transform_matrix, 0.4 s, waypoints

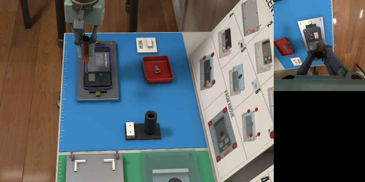R 702 3 105, 1 0 -100, -11 -99 0, 9. Camera 1552 73 851, -69 5 -72, 2 100 5
matrix: 0.994 -0.113 0.006 0.702 -0.113 -0.994 0.000 0.003 0.006 0.000 -1.000 0.105; gripper: 0.009

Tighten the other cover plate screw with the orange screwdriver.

matrix: 0.984 0.179 0.005 0.703 0.179 -0.984 0.002 0.002 0.005 -0.001 -1.000 0.108; gripper: 0.000
